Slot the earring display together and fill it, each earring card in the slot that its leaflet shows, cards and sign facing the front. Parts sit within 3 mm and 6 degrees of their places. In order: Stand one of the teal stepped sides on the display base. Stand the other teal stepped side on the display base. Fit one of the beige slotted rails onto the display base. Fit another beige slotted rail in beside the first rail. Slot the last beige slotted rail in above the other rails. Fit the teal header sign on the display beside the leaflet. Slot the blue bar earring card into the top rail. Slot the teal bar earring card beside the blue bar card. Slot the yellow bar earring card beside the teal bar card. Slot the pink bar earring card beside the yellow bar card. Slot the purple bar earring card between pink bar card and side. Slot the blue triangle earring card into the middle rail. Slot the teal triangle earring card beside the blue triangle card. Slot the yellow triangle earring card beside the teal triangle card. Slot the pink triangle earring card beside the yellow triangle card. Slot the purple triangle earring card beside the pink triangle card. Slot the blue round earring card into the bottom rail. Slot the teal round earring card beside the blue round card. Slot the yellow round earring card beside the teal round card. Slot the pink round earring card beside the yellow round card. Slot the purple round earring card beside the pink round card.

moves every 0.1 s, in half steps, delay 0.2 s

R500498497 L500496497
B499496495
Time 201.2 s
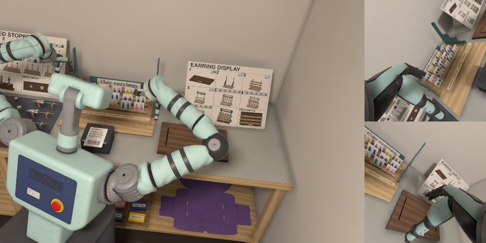C540 R505710511500600500541500591080t513490603i518589604m503590605e549685441 L402696537500600500459500409080t513510603i518411604m503410605e325683513

B497485481
B494471464
B492460449
B490454441
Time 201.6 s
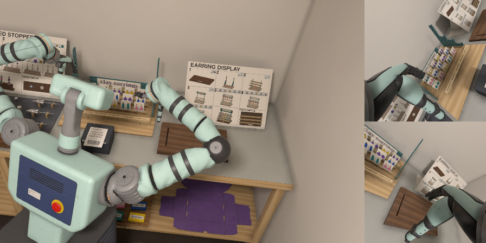C540 R514710503501600499546500589080t513490603i518589604m503590605e556685429 L413696535501600499454500411080t513510603i518411604m503410605e336683514

L504496493 B489452439
R492494500 B490456444
B492465455
B495477471
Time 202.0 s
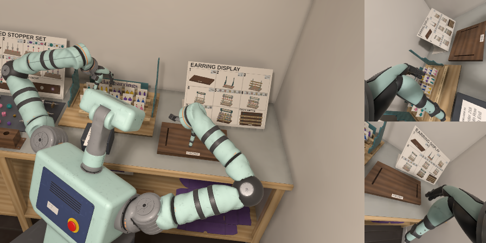C540 R547710469499600500561500579080t513490603i518589604m503590605e572685391 L453695518499600500439500421080t513510603i518411604m503410605e371683514

B498491488
hold
hold
hold
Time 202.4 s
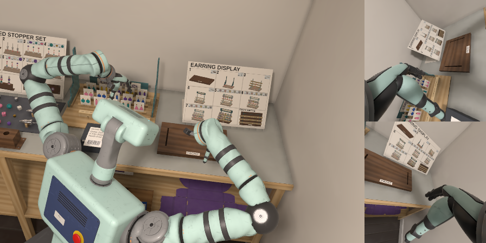C540 R553710460500600500565500576080t513490603i518589604m503590605e575685380 L462696513500600500435500424080t513510603i518411604m503410605e380683513

hold
L503494492
hold
hold
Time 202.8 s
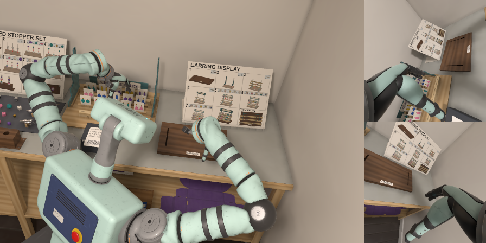C540 R553710460500600500565500576080t513490603i518589604m503590605e575685380 L462696513500600500435500424080t513510603i518411604m503410605e381683513

R497500500 L497500500
R501514501e504518507 L501514501e514524517
R504532501499500501500e510538513 L504532501499500501500e525552528
R504542501e513552516 L504540501e530566533
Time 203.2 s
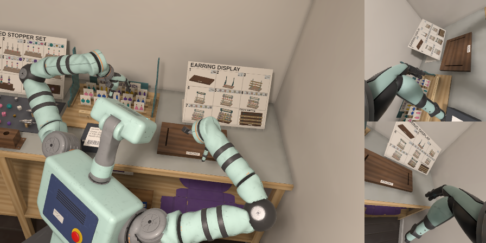C540 R553712460500600500565500576080t513490603i518589604m503590605e576686380 L462697513500600500435500424080t513510603i518411604m503410605e381685514

R500530500e511546511 L500530500e528560528
R494508494501500499500e506526506 L494510494501500499500e518538518
R492492489 L492494489e508512509
R493488490501500499500 Le506498503
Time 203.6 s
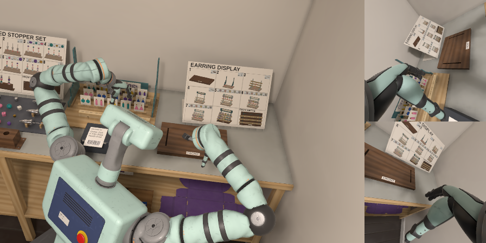C540 R553719461499600499565501576080t513490603i518589604m503590605e578695382 L463705514500600499435499424080t513510603i518411604m503410605e386697520

hold
R501504501 L500500500
hold
R501498496 L503496508501502501500t500495501i500505501m500505500
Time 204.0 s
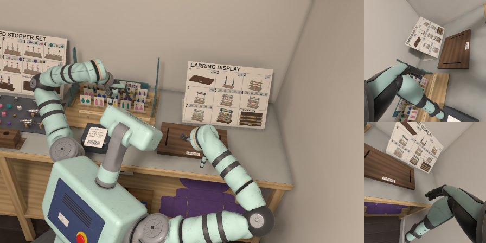C540 R553718460500600500565500576080t513490603i518589604m503590605e577695382 L462704513500600500435500424080t513510603i518411604m503410605e386697520

R501496482499504501500 L507492527504504501500t500490501i500510501m500511500
R504498470499508504500 L513492547508510503500t500489501i500512501m500512500
R509500460499510504500 L521498558517518506500t500488500i500511500m500512500
R511500452496512504500 L528504562523524509500t500489500i500511500m500512500
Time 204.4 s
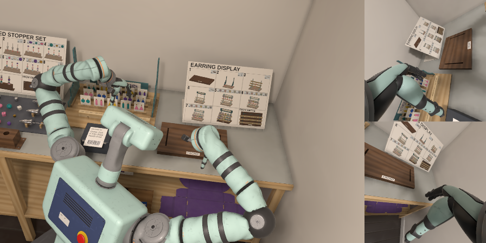C540 R553718457498600499567502574080t513490603i518589604m503590605e577695379 L463703520498600503432501427068t513501605i518421606m504420605e387698521

R511498443494516506500 L531512562525526509500t500489500i500511500m500512500
R513498439496516507500 L532518558525526509500t500488500i500511500m500512500
R513498439496516507500 L534522557525528509500t500489500i500512500m500512500
R513500439493516507500 L535528555525528509500t500490500i500511500m500511500
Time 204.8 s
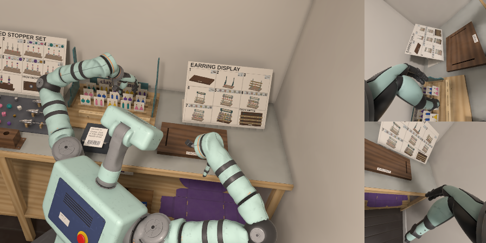C540 R556719445494600497575507566080t513490603i518589604m503590605e576697369 L470706534494598520419507442040t513488605i518435606m504435605e391701524

R513500439493516507500 L538532552525528509500t500492500i500506500m500505500
R513498439494516508500 L538534552525528509500t500496500i500503500m500503500
R513498439496516507500 L538534550525526509500t500499499i500503499
R513500439494516506500 L537536548527526510500t501492498i500507498m500504499
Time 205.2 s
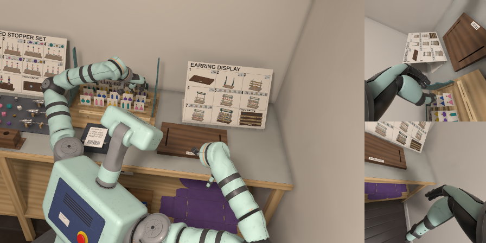C540 R559719432487599494582514556080t513490603i518589604m503590605e574700357 L478713547493592539408509462020t513478605i518445606m504444605e394706527

R513500439493516507500 L535538550524528510500t500498500i500502500m500501500
R513500442493516507500 L535540550524528510500t500493499i500504499m500502499
R513500442494516506500 L535540550525528509500t499502501i500496501m500499500
R513500442494514506500 L532538550525528509500
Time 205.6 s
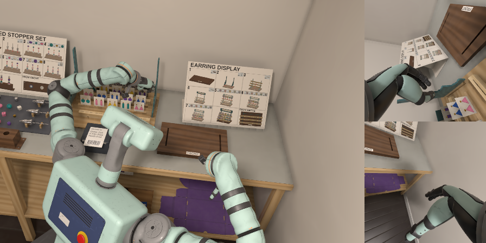C540 R562720418482598493587520545080t513490603i518589604m503590605e569704346 L487722559495583556402506483013t513473604i518449605m504447605e397713531

R511498446494514506500 L530538552525528509500
R507498456496512504500 L525534554521522507500t500502500i500499500
R506498469496508504500 L520528551511512503500
R503498480497504503500 L511518540506506500500
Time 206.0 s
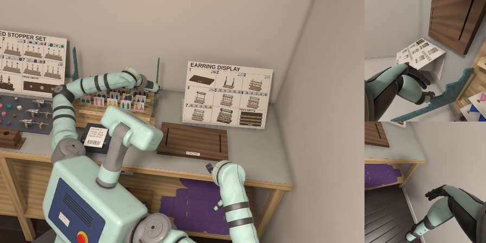C540 R565720407477597492590525535080t513490603i518589604m503590605e564707337 L494730572502572569400500503017t512475605i518445605m504446605e401720533

R501498490 L504506518503502500500
R499496496
hold
hold
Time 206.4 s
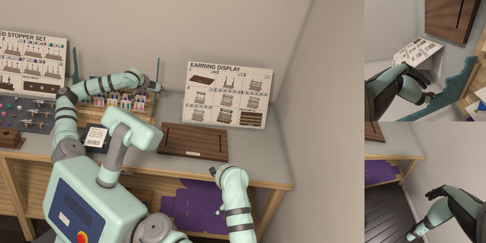C540 R565720405475596491591526533080t513490603i518589604m503590605e563708336 L495733577503571571400500505017t512476604i518446605m504446605e403722534

hold
hold
R499496499 L500494497
R499494496 L499494496
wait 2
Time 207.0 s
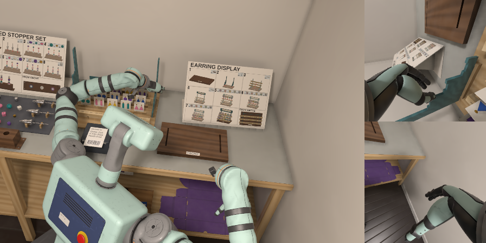C540 R565720404475597491591526533080t513490603i518589604m503590605e563708336 L495732577503570571400500505017t512476604i518446605m504446605e403722534

hold
L497508508
L496520518
L497526523
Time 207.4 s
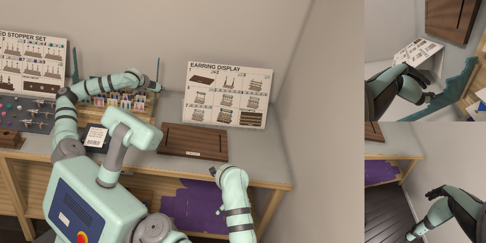C540 R565720404475597491591526533080t513490603i518589604m503590605e563708335 L495733578503570571400500505017t512476604i518446605m504446605e402722534

L500526525
L499526527
L499524527
L499522524
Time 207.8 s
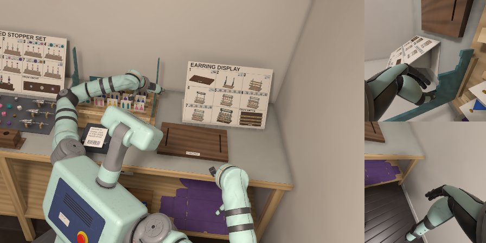C540 R565720404475597491591526533080t513490603i518589604m503590605e563708336 L495740584503571571400500505017t512476604i518446605m504446605e403725534

L500518520
L500510511
Le503498500
hold
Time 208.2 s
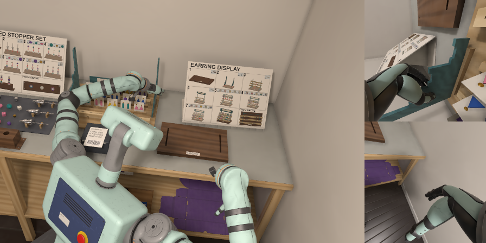C540 R565720404475597491591526533080t513490603i518589604m503590605e563708335 L495745588503571571400500505017t512476604i518446605m504446605e404728535

hold
Lt500497500i500503500m500502500
Lt500495500i500505500m500504500
L499496499i500505500m500504500
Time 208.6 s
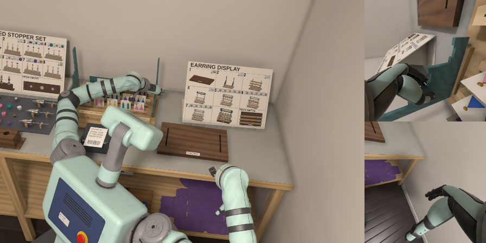C540 R565720404475597491591526533080t513490603i518589604m503590605e563708335 L495744588503570571400500505015t512475604i518447605m504447605e404727535

Lt500496500i500505500m500504500
Lt500496500i500505500m500504500
Lt500496500i500505500m500505500
Lt500496500i500506500m500505500
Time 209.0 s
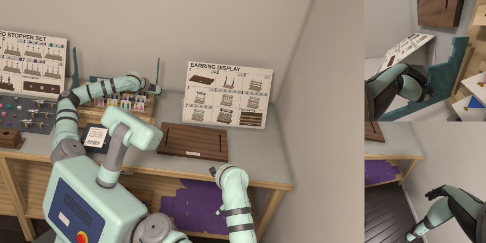C540 R565720404475597491591526533080t513490603i518589604m503590605e563708335 L495744588503570571400500505004t513470605i518453606m504452605e404727535

Lt500501500i500501500m500505500
Lt501495498i500504498m500500499
Lt501488496i499507497m500501498
Lt502482494i499509496m500502498
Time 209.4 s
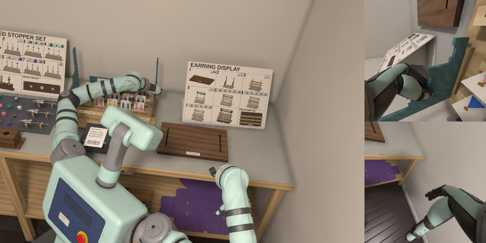C540 R565720404475597491591526533080t513490603i518589604m503590605e563708335 L495744588503570571400500505003t513471605i518455606m504455606e404727535

Li499510496m500504498
hold
Lt501486494i499511495
hold
hold
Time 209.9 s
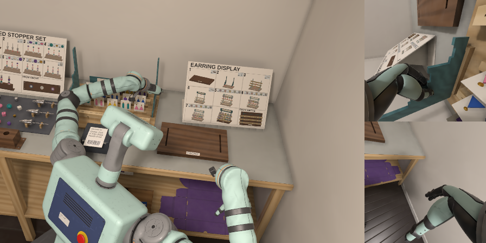C540 R565720404475597491591526533080t513490603i518589604m503590605e563708335 L495744588503570571400500505001t513468604i518455606m503454605e404727535

Lt503486495i499508497
hold
hold
hold
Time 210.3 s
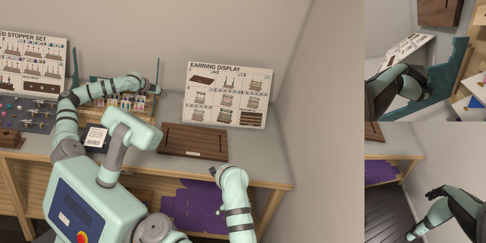C540 R565720404475597491591526533080t513490603i518589604m503590605e563708335 L495744588503570571400500505001t513468604i518455606m503454605e404727535

Lt502486495
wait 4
L499482499
L499466499
L499456499
L499456496
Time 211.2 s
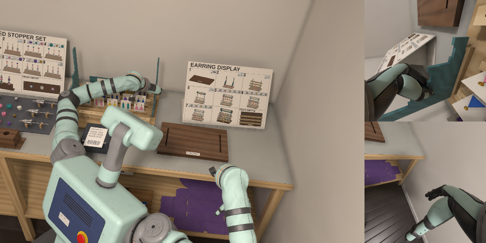C540 R565720404475597491591526533080t513490603i518589604m503590605e563708335 L495742588503570571400500505001t513468604i517454606m503454605e404725535

L499470496
hold
hold
hold
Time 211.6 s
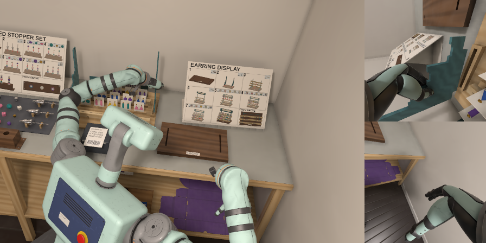C540 R565720404475597491591526533080t513490603i518589604m503590605e563708335 L495735588503571571400500505001t513468604i517454606m503454605e405724535

L504486476
L511474452
L527464431500502500500
L544462419501504499500
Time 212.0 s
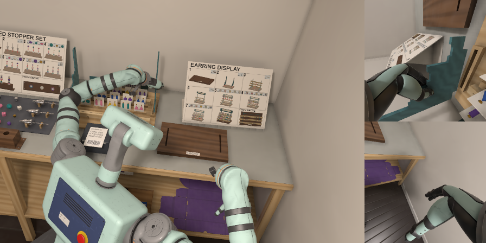C540 R565720404475597491591526533080t513490603i518589604m503590605e563708335 L496734585503570571400500505001t513468604i517454606m503454605e405722535

L560466418
L571472424501502501500
L578478431501504501500
L584482437503504500500
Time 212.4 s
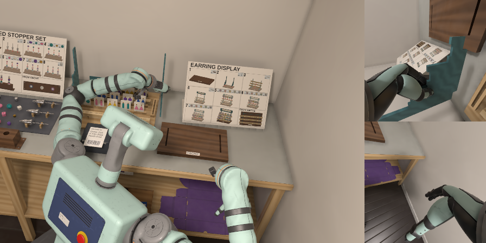C540 R565720404475597491591526533080t513490603i518589604m503590605e563708335 L507727568505570572400500507001t513468604i517454606m503454605e416720536

L586488442
L589492445501502499500
L592498451503504497500
L593502455504504499500
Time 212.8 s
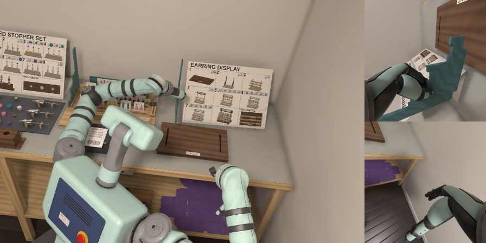C540 R565720404475597491591526533080t513490603i518589604m503590605e563708335 L529724553506569572400499509001t513468604i517454606m503454605e436718534

R497496500 L596506458503504500500
L596512461503504500500
L593518463503504497500
L592524465503504497500e579506449
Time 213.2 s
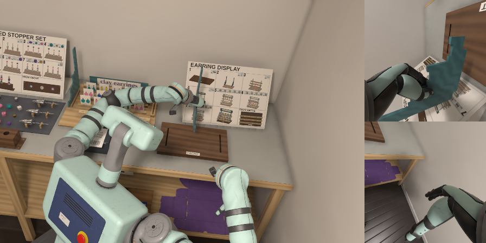C540 R565720404475597491591526533080t513490603i518589604m503590605e563708336 L549726545507568573401498511001t513468604i517454606m503454605e457718527

L588534469504504499500
L579542472
L558542479
L534536486
